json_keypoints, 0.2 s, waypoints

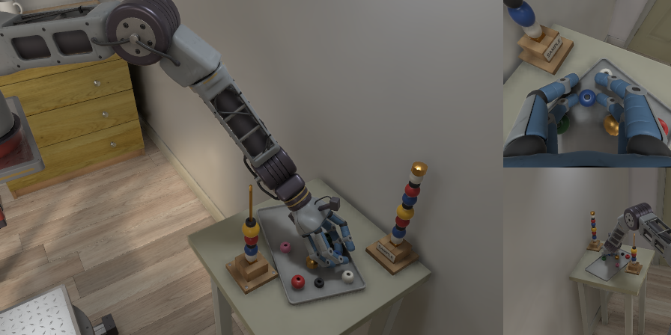R 785 -557 35, 31 -62 -71, -89 -46 1, 23, tips 18 -20 147, 18 19 146, -18 22 147, -18 -21 148. Camera 297 -957 761, 42 66 -62, 84 -54 0
{"arm": {"points": [747.7, -482.3, 120.6, 804.5, -547.5, 34.7, 766.5, -567.0, 35.0], "thumb": [18.4, -19.7, 146.7], "index": [18.4, 19.1, 146.5], "middle": [-18.4, 21.6, 147.3], "ring": [-18.4, -21.4, 147.5]}}

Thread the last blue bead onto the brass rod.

{"arm": {"points": [741.7, -480.4, 149.6, 799.6, -544.9, 63.7, 760.6, -565.3, 64.0], "thumb": [18.4, -20.2, 146.9], "index": [18.4, 19.9, 147.3], "middle": [-18.4, 19.4, 147.0], "ring": [-18.4, -19.2, 147.3]}}
